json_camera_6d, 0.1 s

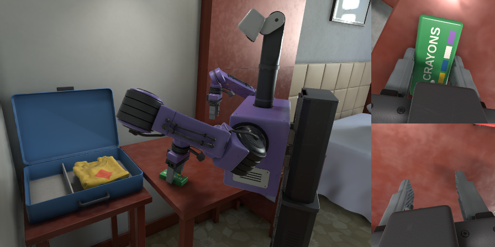R 154 -44 1293, -4 95 32, 39 -28 88, 60. L -47 213 959, -20 89 41, 54 -25 80, 50. Base. Camera 587, 4 -95 -32
{"right": {"position": [0.154, -0.044, 1.293], "rotation": [-0.919, -0.164, 0.359, 0.392, -0.279, 0.877], "gripper": 0.060}, "left": {"position": [-0.047, 0.213, 0.959], "rotation": [-0.819, -0.378, 0.431, 0.539, -0.249, 0.805], "gripper": 0.050}, "base": [0.000, 0.000, 0.000]}

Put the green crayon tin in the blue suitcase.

{"right": {"position": [0.154, -0.044, 1.293], "rotation": [-0.919, -0.163, 0.359, 0.392, -0.279, 0.877], "gripper": 0.060}, "left": {"position": [-0.047, 0.209, 0.958], "rotation": [-0.818, -0.379, 0.433, 0.541, -0.248, 0.804], "gripper": 0.044}, "base": [0.000, 0.000, 0.000]}
